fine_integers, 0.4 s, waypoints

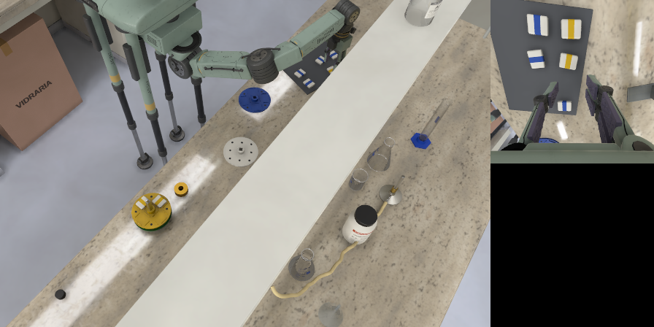R 645 402 990, -1 -1 -100, 99 -14 -1, 48. Base. Camera 1168 -765 2219, -33 40 -86, 75 66 2
64468,40207,99044,23751,20559,-182,4824,0,0,0

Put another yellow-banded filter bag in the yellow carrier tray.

65551,49406,96793,23816,20447,93,4823,5,-7,1
